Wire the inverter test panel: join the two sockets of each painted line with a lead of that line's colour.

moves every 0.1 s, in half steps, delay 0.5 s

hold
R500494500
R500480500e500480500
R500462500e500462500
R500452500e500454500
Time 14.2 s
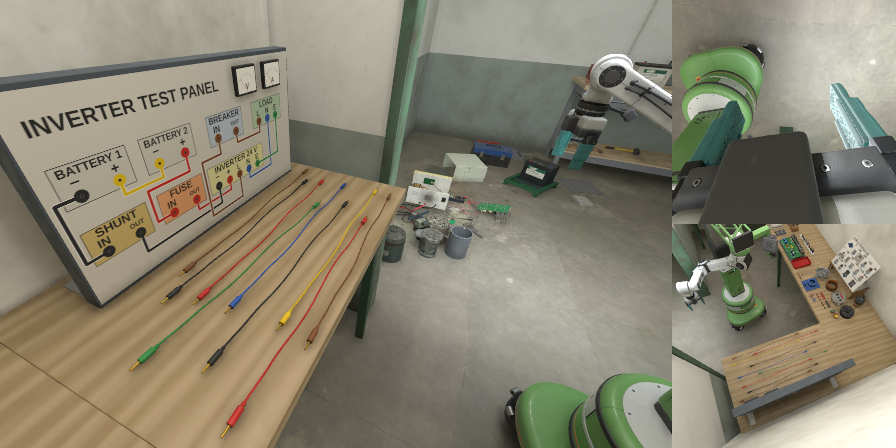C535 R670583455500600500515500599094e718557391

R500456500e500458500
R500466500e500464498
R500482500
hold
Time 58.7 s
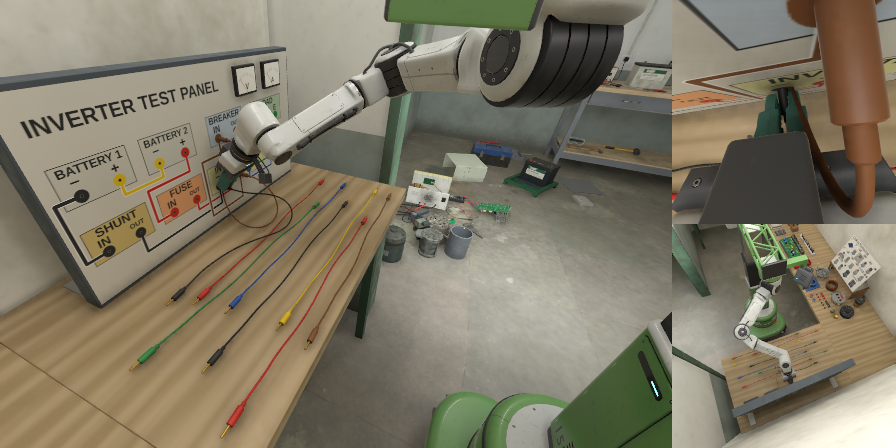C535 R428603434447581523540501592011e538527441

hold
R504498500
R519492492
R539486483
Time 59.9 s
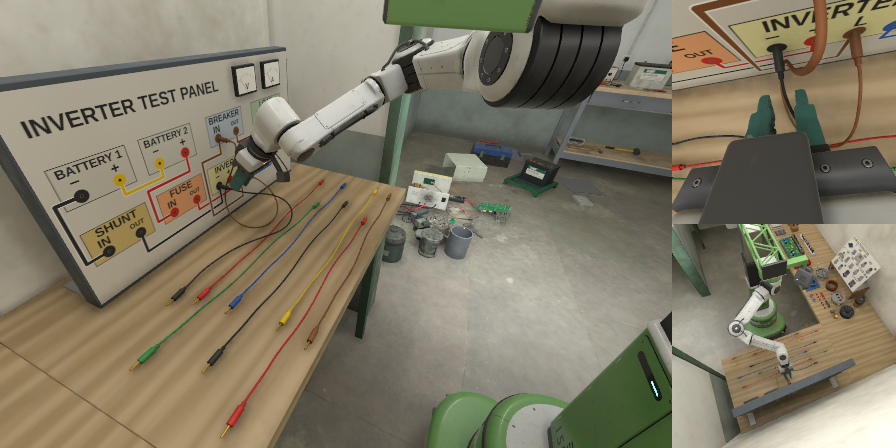C535 R444596428446581523540501592025e552524444

R478440452500462498500e485424493
R480462452500462500500e485448493
R482482455500462500500e483466493
R484496455500462500500e481472494
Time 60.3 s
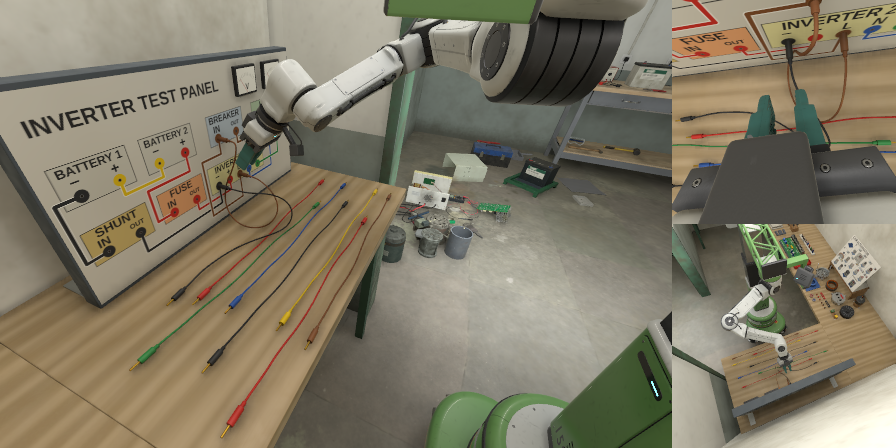C535 R447576422444581517530500595025e556507445

R486510455500462500500e477480494
R488520455500460500500
R488528455498460500500
R490534455500462500500
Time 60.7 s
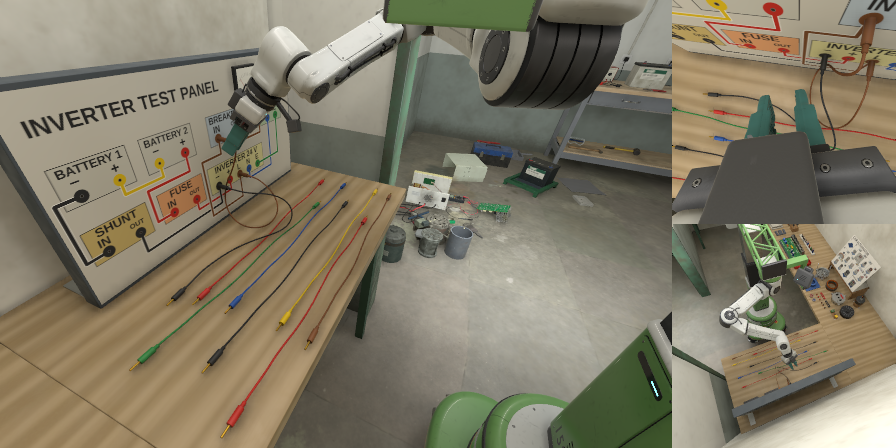C535 R443567412442582502503500600025e552495444

R492542453500462500500
R492548451500462500500
R492554451500462500500e447500486
R494560448500462500500e438496481
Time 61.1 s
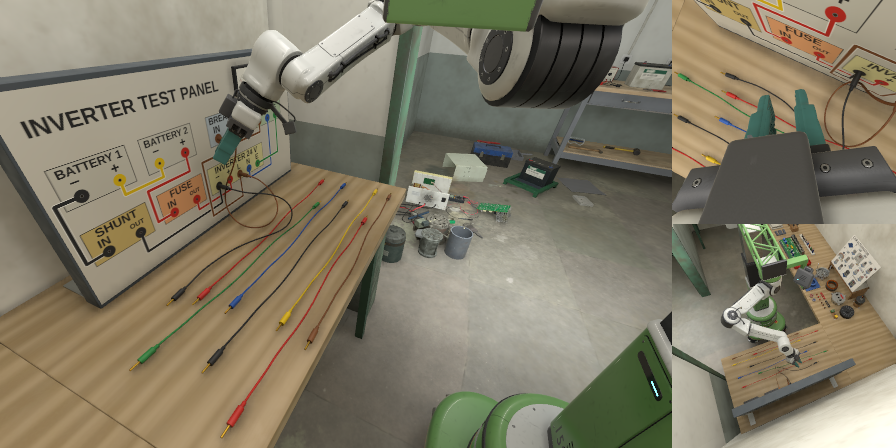C535 R440571402444582485474500597025e546492442

R495566446500462500500
R495570444500462500500e432522478
R495576440500462500500e436542479
R495582438500462500500e444566483
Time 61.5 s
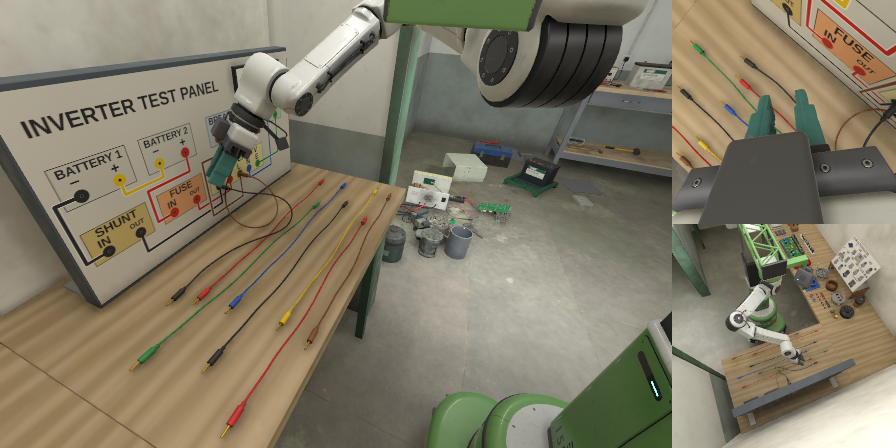C535 R438581392451582470448500586025e537492440

R494586434502462500500e450588482
R496584434502464500500e454588478
R495574442500470500500e458574474
R496558456500476500500e466556475
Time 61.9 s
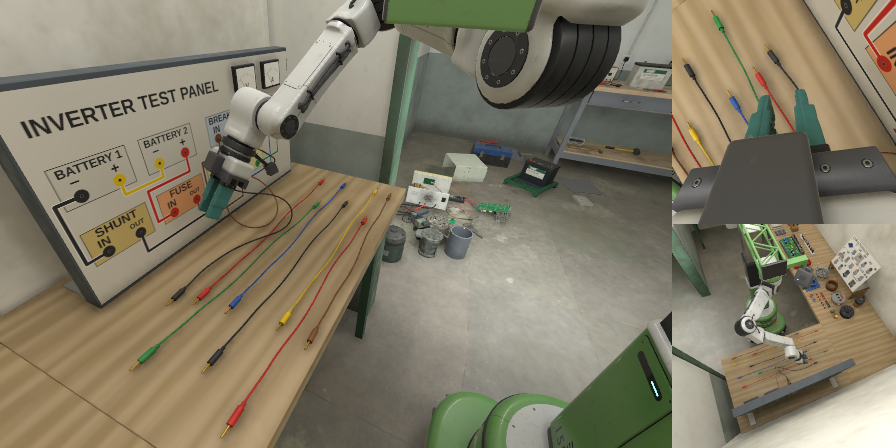C535 R437596380461582457427500568025e522497436

R496540472502484500500
R499528484502490500500
R499512494500494500500
hold
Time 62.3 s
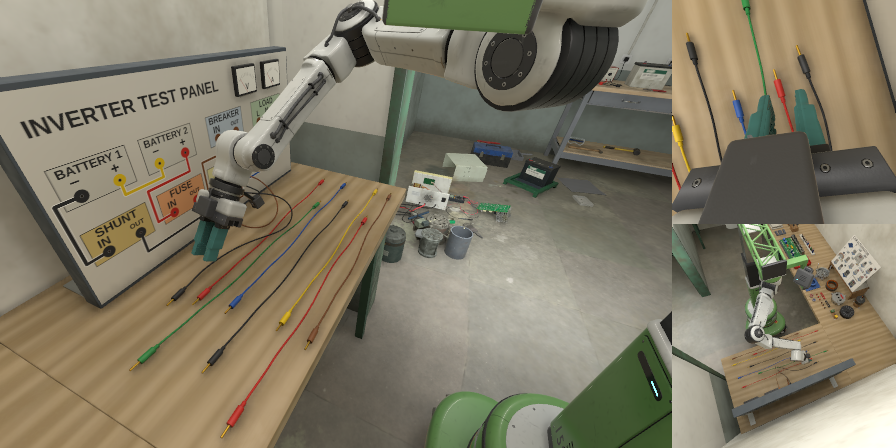C535 R436614366473582449412500547025e512515431

hold
hold
R500518500500500500494
R498536498
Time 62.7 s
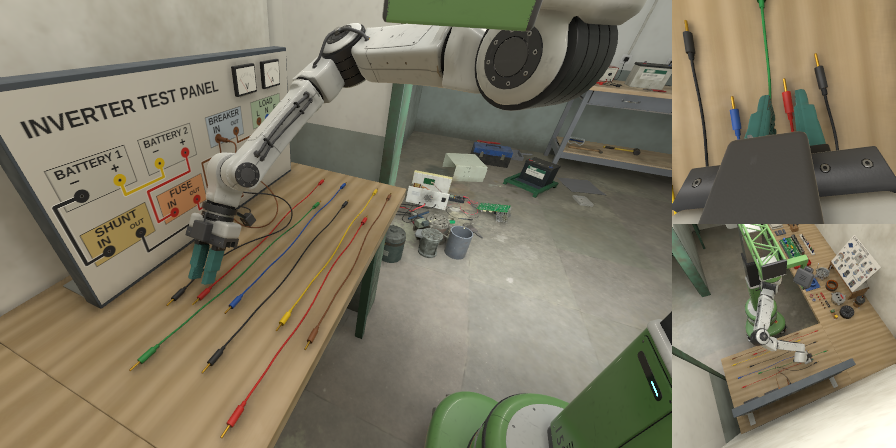C535 R435620362478582447408500539025e509521428

R498540498502502500500
R500530500
R500518502
R500512500
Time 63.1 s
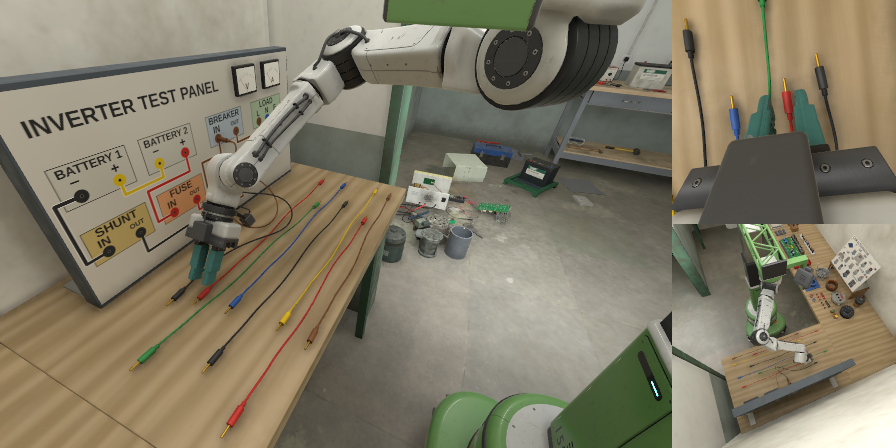C535 R435622362478582447408500539025e509523428

hold
hold
R500500500500500500482
hold
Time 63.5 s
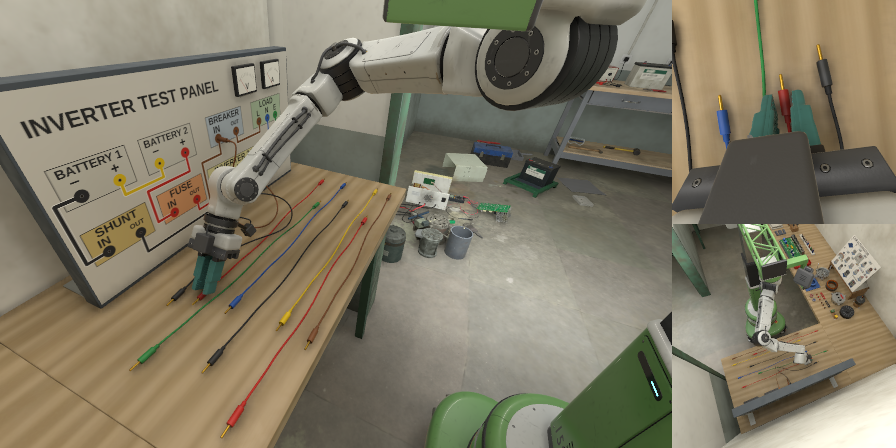C535 R435629362477582448408500540019e508527426

hold
hold
hold
hold
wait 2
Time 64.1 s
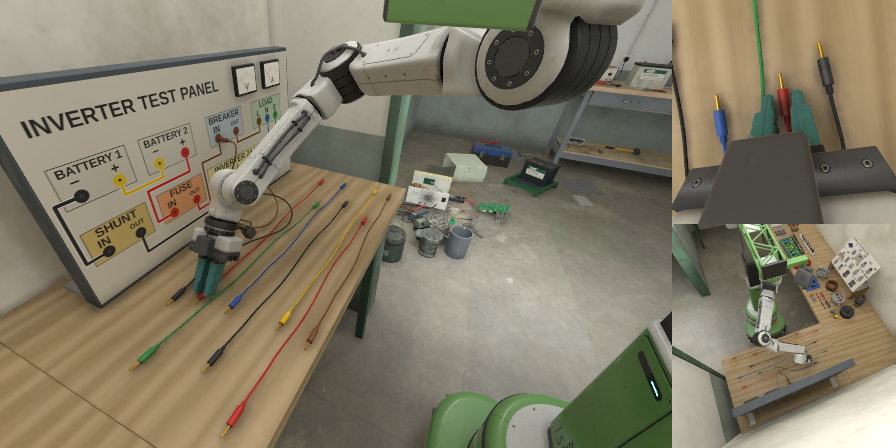C535 R435629362477582448408500540017e508528426

R500484500e500484504
R500468502500502500500e505472510
R501462510500512500500e515470517
R504462520500524500500e532480525
R505462530498532500500
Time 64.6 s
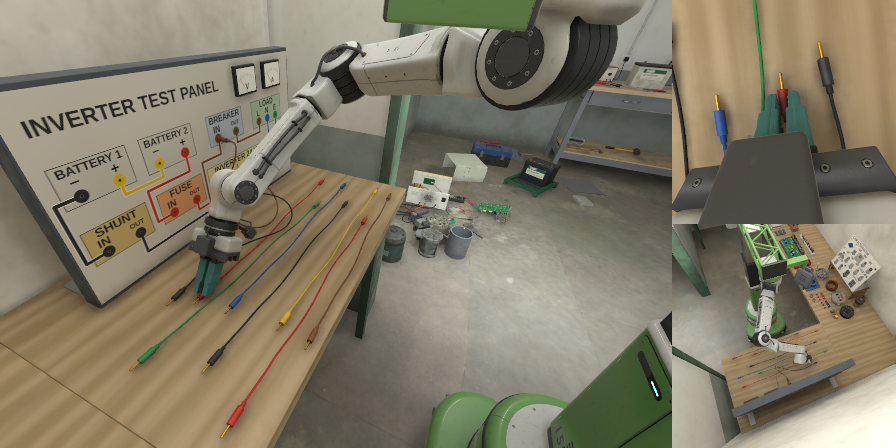C535 R435629362477582448408500540011e508528426

R505460536498536502500
R503460540500536500500
R504460542500536500500
R502462544500538500500
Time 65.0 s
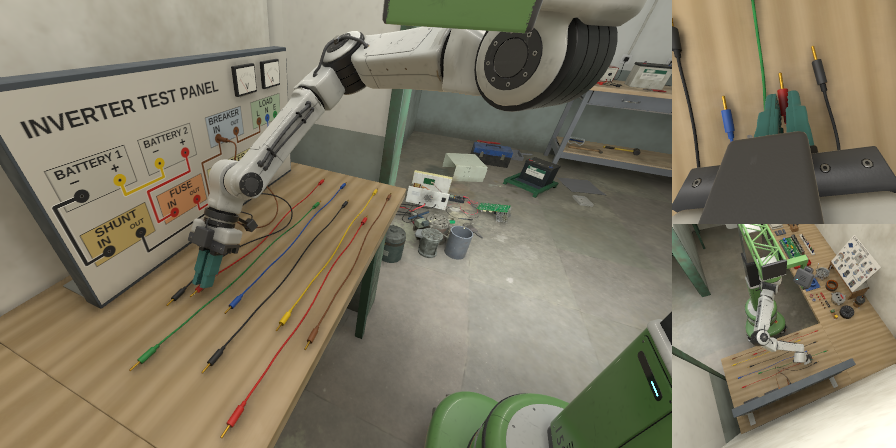C535 R435622364473582450412500548011e511523429

R504464544498538500500
R502464544498536500500
R502468544500536500500
R502470544500536500500
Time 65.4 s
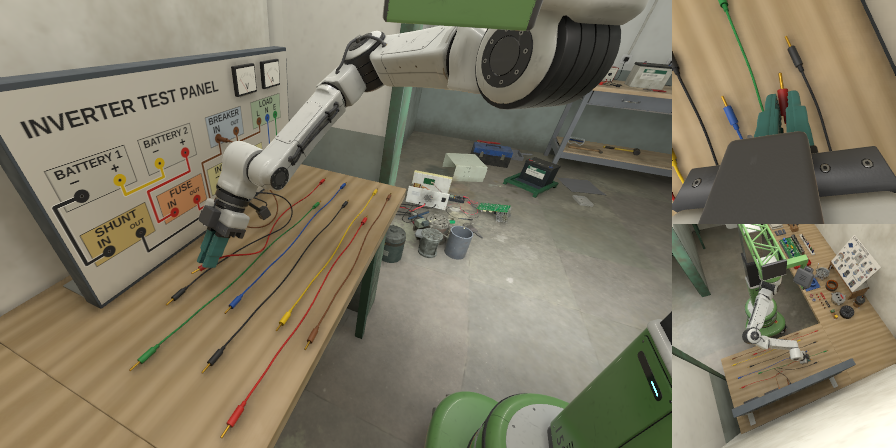C535 R436614372461582459427500569011e524525436

R500472544500538502500e539524505
R500476544500536502500e530524501
R500480544500536500500e524524498
R496482545500536500500e518524496
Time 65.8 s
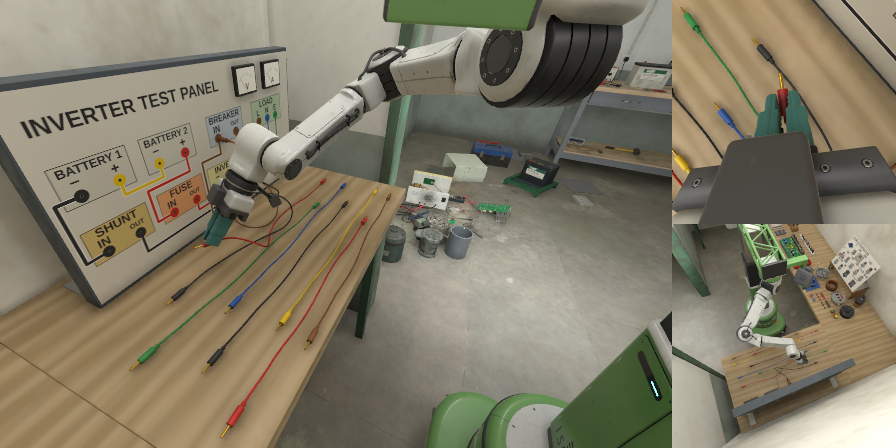C535 R437606382451582470448500586011e536531439

R494486545500538500500
R492492545500536500500
R490494545500536500500
R486498545500536500500
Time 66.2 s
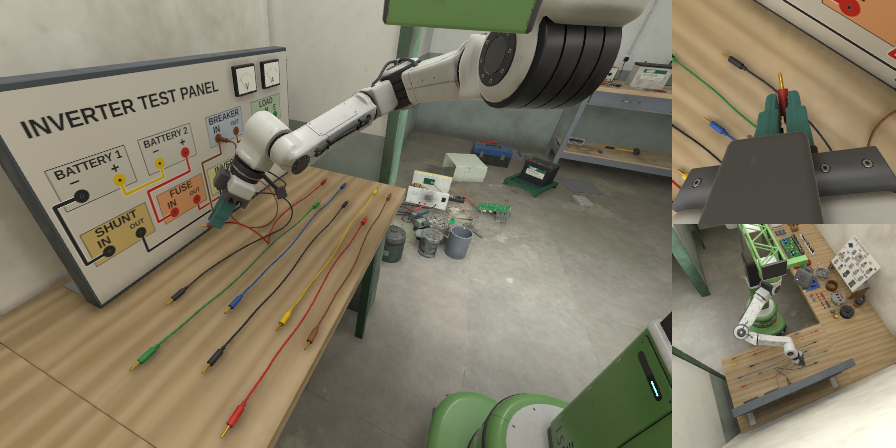C535 R437601391444582484473500596011e544536440

R480500544502536500500
R476506542502538500500e475520486
R473510536500536500500
R474512528500530500500
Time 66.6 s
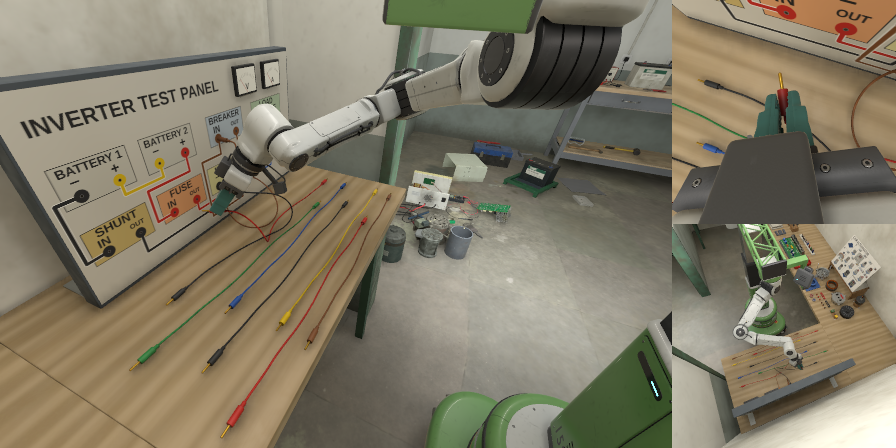C535 R435599401442582499500501600011e545542438

R477514518500524500500
R485514509500518500500
R488508505500512500500
R494504503
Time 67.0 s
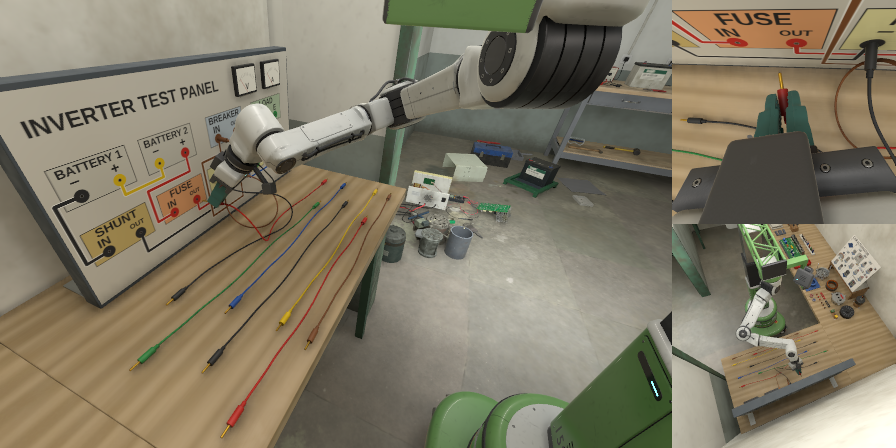C535 R430600410444582515527501596011e541546436

hold
hold
hold
R494498503
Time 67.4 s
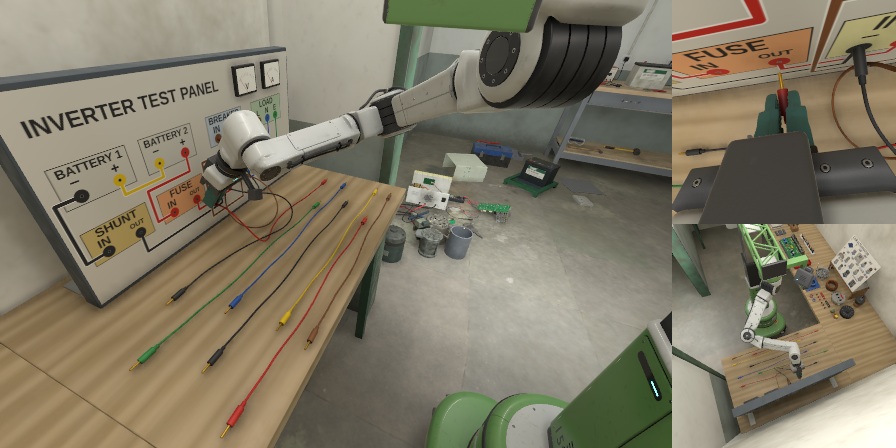C535 R426603413447582522540501592011e536550432

R488498505
R483498508
R483498510
R483498508
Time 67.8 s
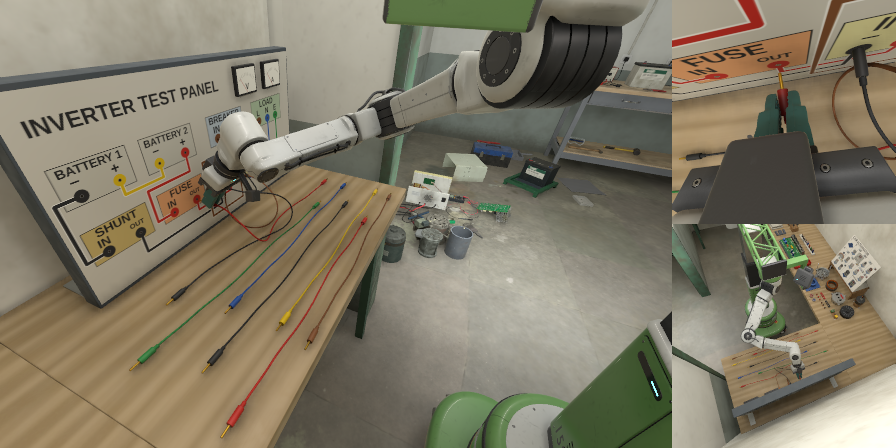C535 R426603413447582523540501591011e536550432

R483498508
R483498508502500502500e488492499
R485498507502500504500
R483498508503500506500
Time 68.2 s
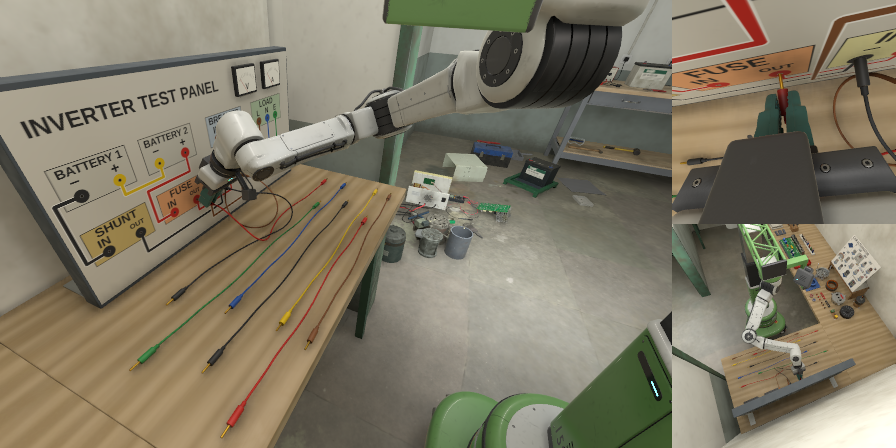C535 R423603414448582523540501592011e533550432

R483498508503500506500
R487496507
hold
hold
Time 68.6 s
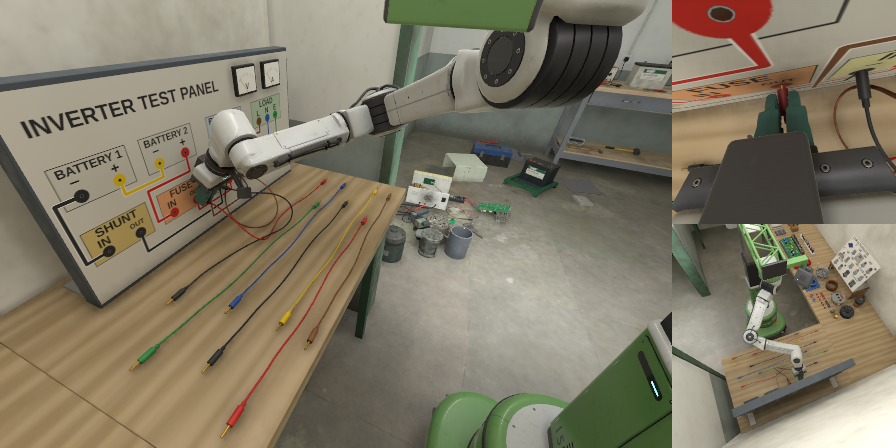C535 R421603415448582523540500591011e531548431

R492498505500500504500
R498498502500500502514
R498498500500500500500
R498498500
hold
